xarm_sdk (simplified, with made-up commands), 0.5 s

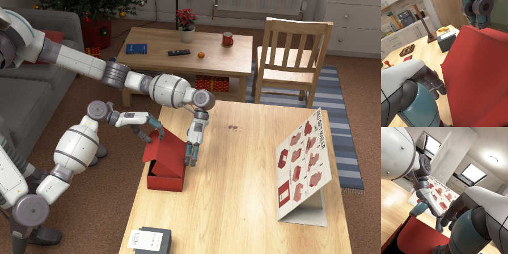R 715 21 952, 57 1 -83, 82 3 57, 42, tips 23 26 154, 29 89 155, 5 89 155. L 861 47 836, -15 -15 -98, -11 99 -13, 68, tips 21 -14 153, 30 -102 155, 5 -102 155. Base. Camera 1028 -1320 2161, -9 76 -64, 99 13 2
right.set_servo_cartesian([714.6, 20.9, 951.6, 145.6, 0.4, 91.4])
right.set_gripper_position(302)
right.move_thumb(22.6, 26.3, 153.8)
right.move_index(29.4, 88.8, 155.1)
right.move_middle(5.3, 89.2, 154.6)
left.set_servo_cartesian([861.2, 46.6, 835.6, -172.5, -9.3, -174.6])
left.set_gripper_position(485)
left.move_thumb(20.9, -13.9, 153.5)
left.move_index(29.6, -102.1, 154.9)
left.move_middle(5.4, -102.1, 154.8)
base.move(0.0, 0.0, 0.0)

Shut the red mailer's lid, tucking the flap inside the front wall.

right.set_servo_cartesian([725.6, 21.9, 963.5, 149.0, 0.4, 90.9])
right.set_gripper_position(284)
right.move_thumb(21.5, 28.6, 152.9)
right.move_middle(5.6, 90.0, 154.8)
left.set_servo_cartesian([860.9, 46.1, 835.4, -172.5, -9.4, -174.6])
left.move_thumb(21.8, -13.8, 153.5)
left.move_index(30.5, -101.4, 154.5)
base.move(0.1, 0.1, 0.0)
